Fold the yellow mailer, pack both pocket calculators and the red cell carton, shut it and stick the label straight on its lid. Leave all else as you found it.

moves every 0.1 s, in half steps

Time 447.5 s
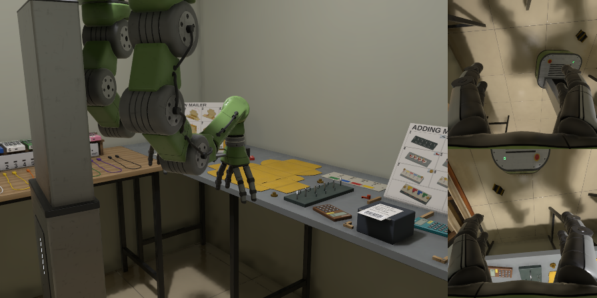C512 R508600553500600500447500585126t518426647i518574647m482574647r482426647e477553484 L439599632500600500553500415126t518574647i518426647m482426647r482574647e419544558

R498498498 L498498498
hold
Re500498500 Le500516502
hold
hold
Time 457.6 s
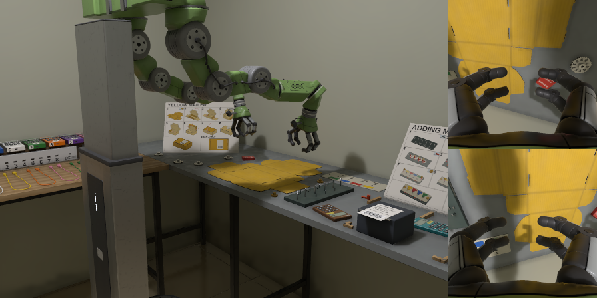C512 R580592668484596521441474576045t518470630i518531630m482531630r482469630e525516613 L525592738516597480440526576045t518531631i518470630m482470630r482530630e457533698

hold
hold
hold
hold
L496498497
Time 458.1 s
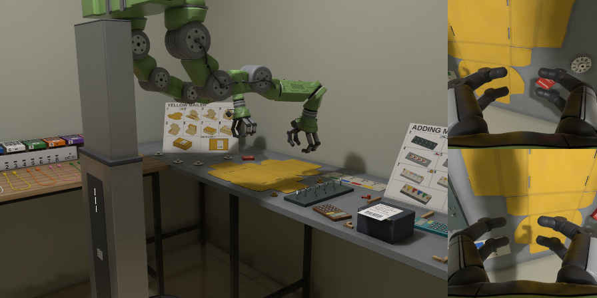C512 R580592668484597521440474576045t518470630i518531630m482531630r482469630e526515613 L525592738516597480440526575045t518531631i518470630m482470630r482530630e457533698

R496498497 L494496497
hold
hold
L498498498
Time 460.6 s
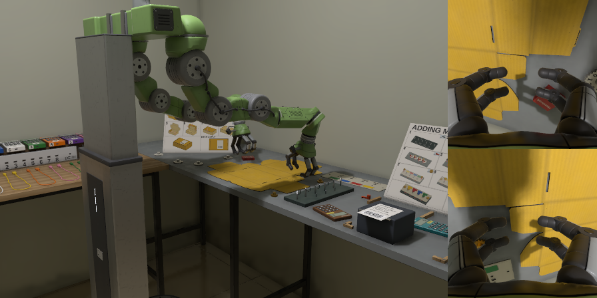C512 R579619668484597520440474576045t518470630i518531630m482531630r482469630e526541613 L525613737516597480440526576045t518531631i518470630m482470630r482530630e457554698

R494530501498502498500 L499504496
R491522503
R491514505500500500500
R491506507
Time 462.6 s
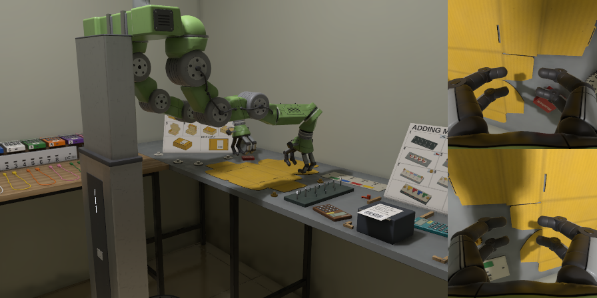C512 R577614671484597520440475576045t518469631i518531630m482531630r482469631e524539614 L525614737516597480440526576045t518531631i518470630m482470630r482530630e457554698

R496514499e502516502 L499514494e504496501
R494532499e504514503 L502532490e506504501
R494538501e505502505 L504538490e508508501
R496532501 L503532492500500500500
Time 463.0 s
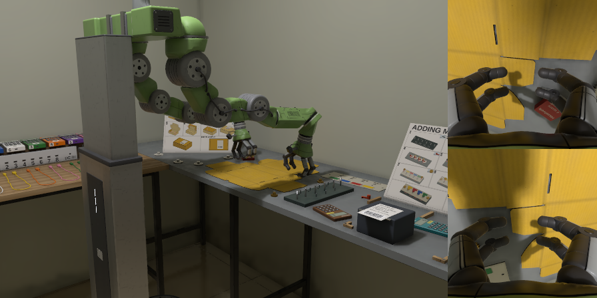C512 R576619671484597520440475576045t518469631i518531630m482531630r482469631e525541615 L525620736516597480440526576045t518531631i518470630m482470630r482530630e458555697

R496528501 L503526492
R493522503 L501522492
R491512505 L502514490
R491506507 L504506488
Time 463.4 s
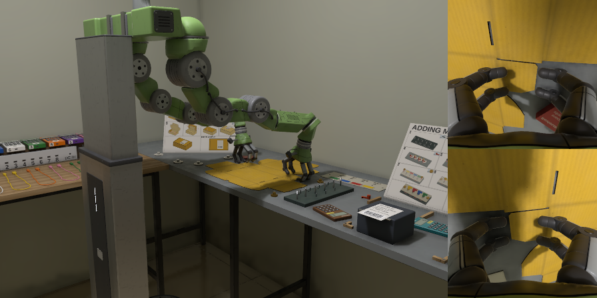C512 R576624672484597520440475576045t518470631i518531630m482531630r482470631e525542616 L526624735516597480440526576045t518531630i518470630m482470630r482530630e458556697

R491506507 L504506488
R491506507 L504506488
R493504505 Lt500501501i500501500m500501500r500499500
R493502503t500500501i500499500m500499500r500501500 L501502492t500498501i500504499m500504499r500495499
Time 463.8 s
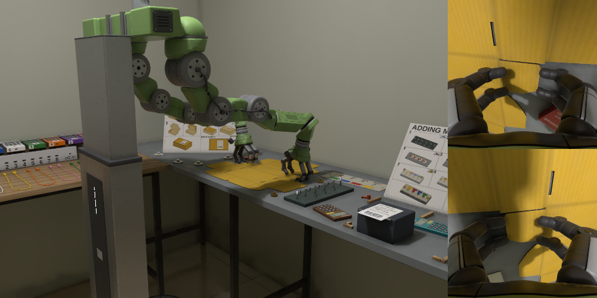C512 R575624673485597519440475576047t518468631i518531630m482531630r482469631e525542617 L527624734515597480440525576047t518532630i518470630m482470630r482532630e459556696

R493496503500500500500t500503500i500496499m500496499r500506499 L501496492500500500500t500496501i500506499m500506499r500493499
R493490503496500497500t500504499i500494498m500494498r500507498 L501490492504500503500t500496500
R493484503495500495500 L503484492506500503500t500496499
R491478505495500495500 L504480490506500503500
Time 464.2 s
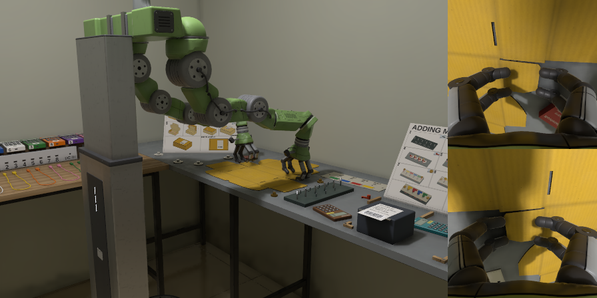C512 R575623673486598517440478577043t518468631i518526629m482526629r482469631e523542617 L527623734513598482440522577041t518532631i518475629m482475629r482531631e459556695

R489476508493500493500i500499500m500499500 L504476486507500505500t500497499i500499500m500499500r500495499
R488476510491500492500t500503500i500501501m500501501r500505499 L507476485509500508500t500498499i500497500m500497500r500496499
R486476514489500492500t500502500i500503501m500503501r500504499 L509476481511500508500r500497499
R485476516487500492500r500503499 L511476480513500508500i500497501m500497501
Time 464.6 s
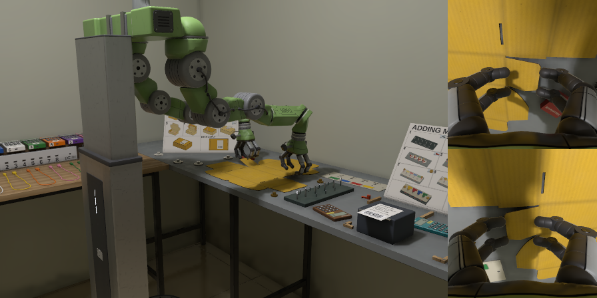C512 R574618674493599510439488578042t518468631i518526629m482526629r482469631e521539619 L528618732508599490438513578044t518533631i518473629m482473629r482532631e461555692

R480476521487500490500t500501500i500503501m500503501 L514476476513502510500
R480478523487500490500t500502499i500501500m500501500r500504499 L516478474513502510500i500501500m500501500r500494499
R485488516i500499500m500499500r500505499 L511488480507500505500t500496499
Rt500504500r500506499 L506498489502500502500
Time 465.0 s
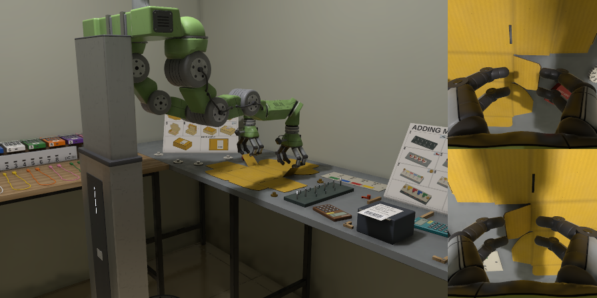C512 R571613678499600501438499578045t518467631i518528630m482528630r482468630e518537623 L530613729501600499439502579044t518533630i518472630m482472630r482532630e464553689

R496504501500500500500
Lt500498500r500496500
Rt500502500r500503500 Li500499500m500499500r500497500
R493504503t500501500i500502500m500502500r500502500 L503504492t500499500
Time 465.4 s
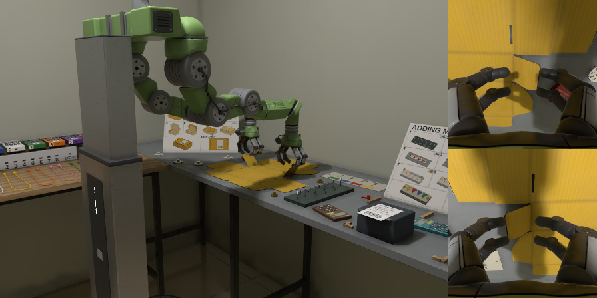C512 R571613678500600501438499578042t518469631i518527630m482527630r482470630e517537623 L531613729501600499438501579043t518532630i518473630m482473630r482531630e465553689

R488498512500500500500e496504510 L509498483500500500500
R480492521t500500501r500502500e494510511 L516490474
R475490526513500508500t500501500e494526499 L519490469489500490500e509496495
R475496526526500516500t500503500i500498500m500498500r500505499e499540482 L519496469477502480500t500498500r500496500e498496502
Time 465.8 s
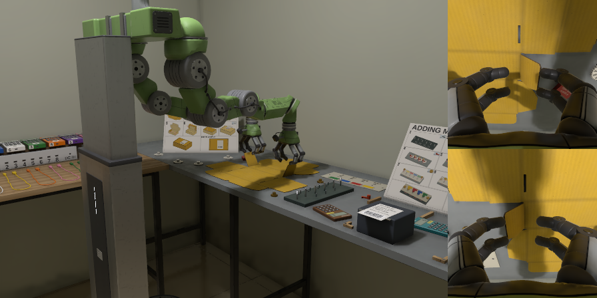C512 R569610681500600501438499578045t518468630i518529630m482529630r482469630e516539624 L533610726501600500438501579044t518532630i518472630m482472630r482532630e465552688

R478506523535500520500t500503500i500497500m500497500r500506499e502542472 L517506470470502473500r500496500
R478512523537498522500t500503501r500504500e503534470 L517512472468502471500t500498501r500498501
R478516525532498517500i500501500m500501500r500500501 L517516470474502475500t500501503i500499500m500499500
R475516526526498512500t500497503r500497502 L517518468479502478500r500503503
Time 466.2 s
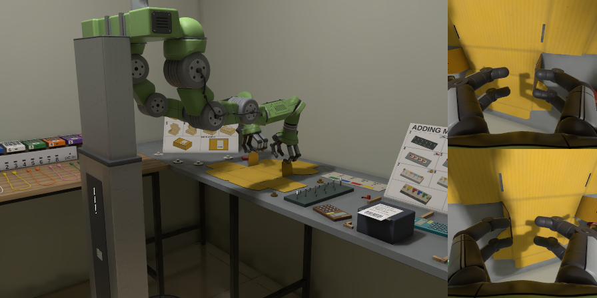C512 R564608687486595526439471574035t518476627i518526630m482526630r482476628e516545619 L538608720522595480442529576037t518525626i518472630m482472630r482525627e461554689

R478516523528498513500t500495504r500495503 L515520472479502476500
R481504519534498516500t500497502i500503501m500503501r500496502 L514506476476502472500t500502501i500498501m500498501r500503502
R480508513536496516500t500497501r500497501 L508508477475504470500i500498501r500502501
R485514508534496516500 L503512480474504472500
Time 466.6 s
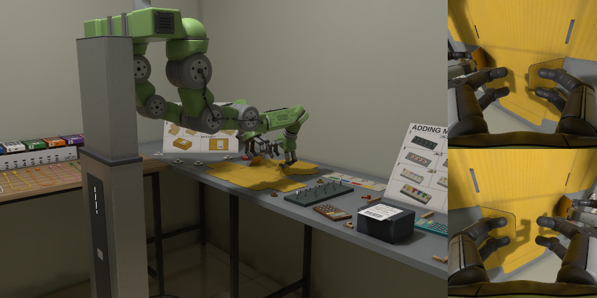C512 R560611692475585546442449564044t518470631i518529630m482529630r482471631e516550614 L543612714539585465452551571044t518530630i518470630m482470630r482530631e456560689

R489520504528498517500 L500520488475502478500m500499500
R495522503522498516500 L501522496479502482500
R500520502516498511500 L500520500484502487500
R500516498513498508500 L500516500489502490500t500501501
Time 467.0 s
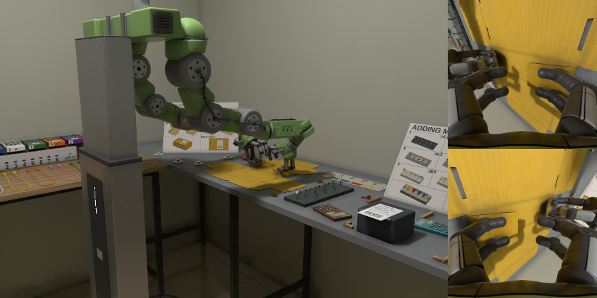C512 R558615694465573558448433553045t518469631i518530631m482530631r482470631e519553612 L543615712549573452461567563044t518530630i518470631m482470631r482530631e454562692

R498508498 L498510498493502495500
R496504497504500503500
Lt500503501
hold
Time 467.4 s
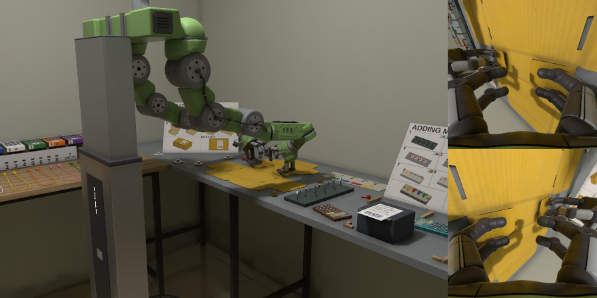C512 R558616694464571561449430551045t518470630i518530631m482530631r482470631e520554612 L543616713550571450463570561043t518529630i518470631m482470631r482530631e454561694

R496502497498500500500 L496504497500500500500
R504488490488500500500 L491490505502500511500
R511470482476502500500 L484472514507498521500t500504502
R513458468470502497500 L472458520512498526500
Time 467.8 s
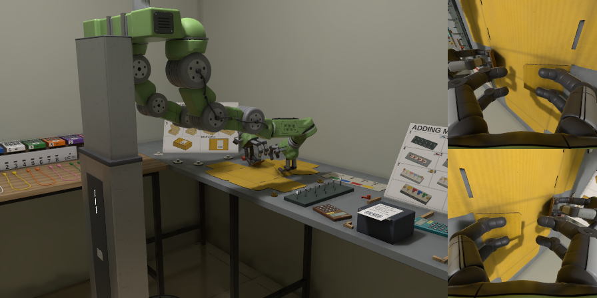C512 R559614692464574556449434555045t518469631i518530631m482530631r482470631e520551613 L542614714546574451459567562045t518531631i518470631m482470631r482530631e455559694

R506460452469502493500 L456460521516500529500t500501500
R494470434469500489500t500501500 L437468514520500526500t500498499
R483482418472500485500 L418480507523500522500e468520473
R463498403476500484500 L396498491521500520500
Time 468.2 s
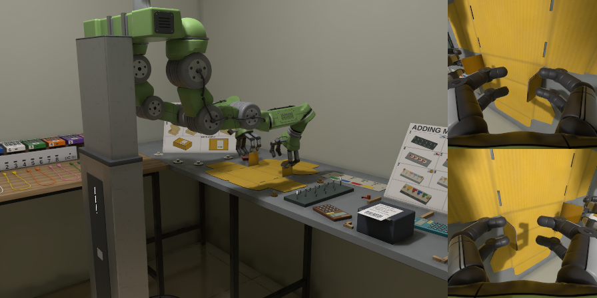C512 R560608678472588537445453570045t518469631i518530631m482530631r482470631e515547609 L529608718529588463446547570046t518531631i518470631m482470631r482530631e451559690

R447508392480498487500 L382508479520500515500
R433518388482498489500 L375518470516502513500
R430524393483500491500e413534437 L378524464512502512500
R429532403487500494500e416542442 L387530459510500512500
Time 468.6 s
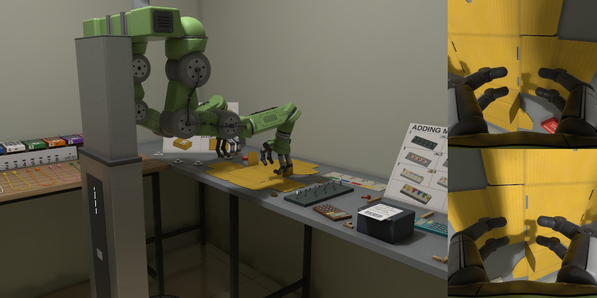C512 R550610658480594527442466574045t518470631i518530631m482530631r482470631e496554595 L506610713522594474442534574045t518531631i518470631m482470631r482530631e434568677

R433534416491498494500e421538447 L401534458507500509500
R442534434492498497500 L421534463505502507500
R455532452492500499500 L442532472503502507500
R472528473 L464530482501500504500
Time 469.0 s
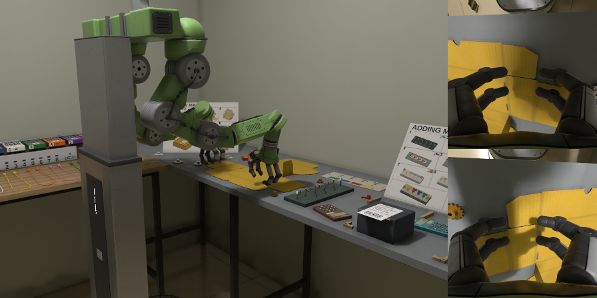C512 R536618640484596521440474576045t518470631i518530631m482530631r482470631e482560584 L486618704517596479441527576045t518531631i518470631m482470631r482530631e421574665

R484528489 L484528489
R492526499 L497526493
R493524503 L503524494
R493516505 L504516490
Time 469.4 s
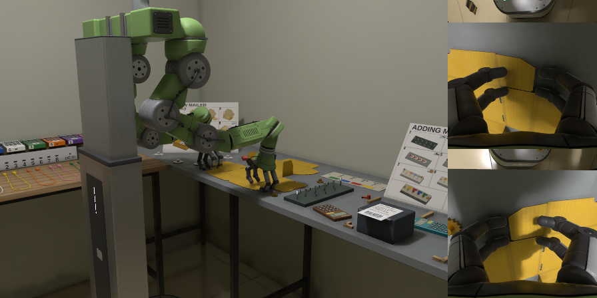C512 R534624639484597520441474576045t518470631i518530631m482530631r482470631e480562583 L485624702516596479440526576045t518531631i518470631m482470631r482530631e419576663

R491508507 L504508488
R491506507 L504508486
R493504507 L504506488
R493504505 L504506490498500500500
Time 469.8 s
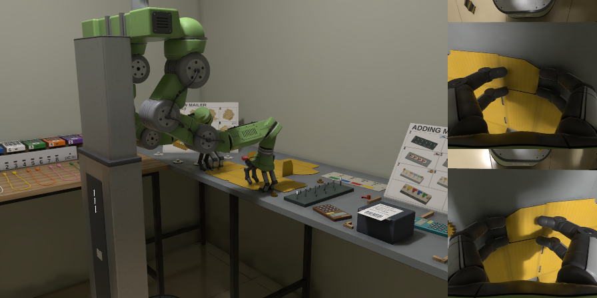C512 R533624640485597519440475576046t518468630i518530631m482530631r482469631e480562584 L485624701515597480440525576047t518532630i518470631m482470631r482532630e419576663

R495502503502500500500 L501504492
R495496503500500500500 L501498492500500500500t500497500
R495488503496500497500t500503500 L501490492502500502500t500496500r500498500
R495484503495500495500 L503484492506500503500r500497500
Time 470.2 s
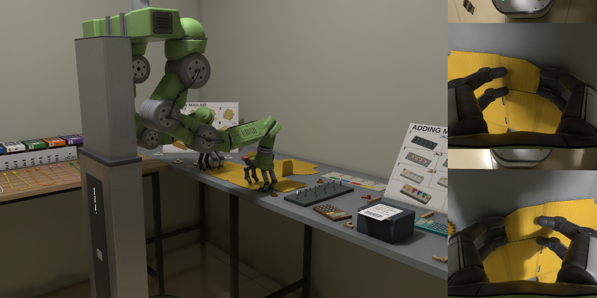C512 R533623640486597518440477577048t518467631i518530631m482530631r482467631e480562584 L486623701514597481440523577048t518533631i518470631m482470631r482533631e419576663

R493480505495500495500t500505499r500503499 L503480492508500503500t500495499
R491478507493500493500t500506499 L504478490507500505500t500494499r500496499
R491476509491500492500r500504499 L506476489509500508500
R490476515489500492500t500507498 L508476485511500508500t500493499r500495499
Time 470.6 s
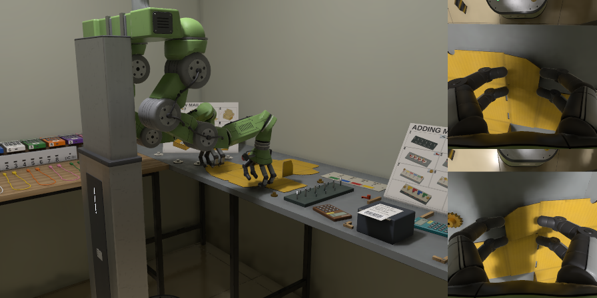C512 R533620641490599513439484577048t518467632i518530631m482530631r482468631e479560584 L486620700510599487439517578047t518533632i518470631m482470631r482532631e420574662

R487476516487500492500r500504499 L511476482513500508500t500493498
R482476521487500490500t500507498r500504499 L516476476513500510500t500493498r500495499
R480480523489500490500t500507498r500504499 L516480474511500510500t500493498
R485490516493500495500t500507498 L513490482507500505500t500493498
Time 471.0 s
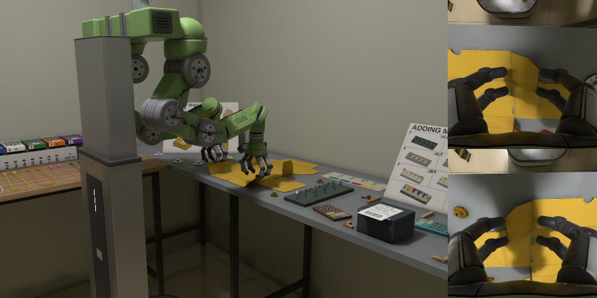C512 R530613644499600502438498578046t518469630i518530631m482530631r482470630e479557586 L488613697502600498438503579046t518531631i518470631m482470631r482531630e423571662

R493500507 L506500489
Lt500494499r500497500
Rr500501501 L503506494
Rt500505500 Lt500495500
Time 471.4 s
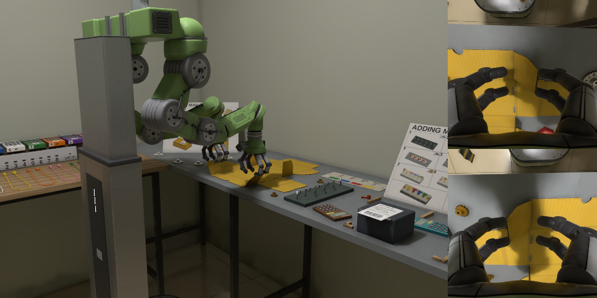C512 R530612645500600500438500578044t518470630i518530631m482530631r482471629e480557587 L489613697500600500438500579044t518529630i518470631m482470631r482529629e423571662

R495504505t500504500r500500502 L503504492r500499501
R488498514 L511498484498500500500t500496500
R480492523t500504500r500499502e501506506 L518492475
R477494527511502510500r500499502e502518502 L521494469487500492500r500500502e506496499
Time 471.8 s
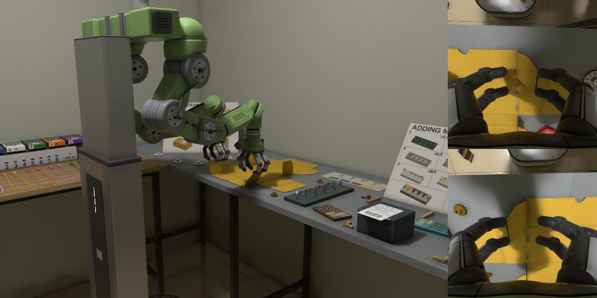C512 R528611646500600500438500578044t518470630i518530631m482530631r482471629e480557588 L490611695500600500438500579044t518529630i518470631m482470631r482529629e424570662

R477500527523500518500t500504501 L521500469475500482500t500497501
R480506525532500525500t500503501r500498503 L519506473465500476500r500501503
R480512523532500527500t500501502r500496504 L518512475463500476500t500500503r500504504
R480514525527500523500t500498503r500493505 L519516473471500481500t500502504r500507505
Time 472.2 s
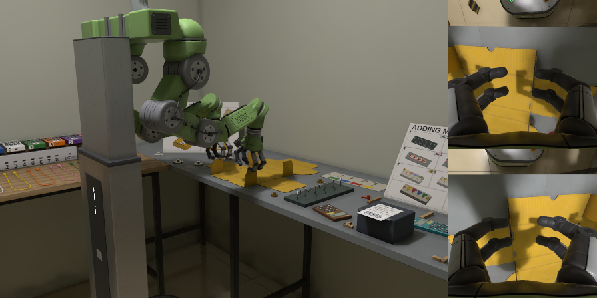C512 R523608653486597520439476576039t518476628i518530631m482530631r482476628e480558586 L495608688516597481441525576038t518524627i518470631m482470631r482523627e423569662

R477516527521500520500t500496504r500490506 L519516471476500486500t500505505r500510506
R480520525523500520500t500494505r500488506 L519518473474500484500t500507504
R484510524529502521500t500496502r500496500 L520506479471500477500t500505501r500502500
R483510516531502523500t500497501r500501498 L511510480469500477500r500499498
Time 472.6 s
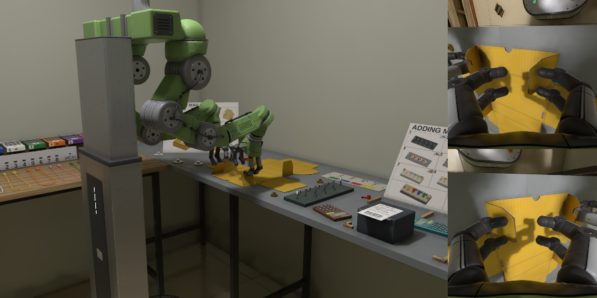C512 R519611658474591533444458571043t518471632i518530631m482530631r482467633e480561585 L500611683526591466444542571044t518529632i518470631m482469631r482532633e421572662

R486514512531500521500t500498500r500503498 L507516483471500477500
R493520507527500519500t500499499 L504520490475500480500t500500499
R497522504522500516500r500501499 L501522496478498484500r500499499
R498520500516500511500 L500520498484498487500t500499499
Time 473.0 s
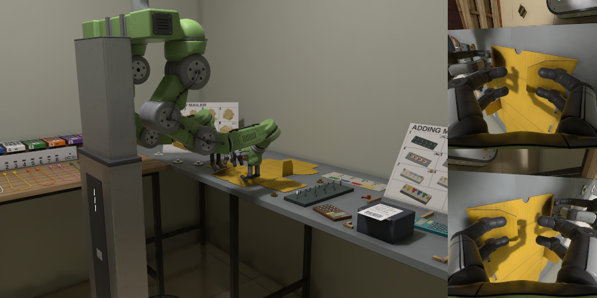C512 R517614661459576551453435559045t518469631i518530631m482530631r482469631e480564584 L502614680540576448453566559045t518531631i518470631m482470631r482531631e419575662

R498516500513502508500 L500514500489500490500t500500499
R498508498t500499500 L498508500495500495500
Rt500499499 L498504498498500498500
hold
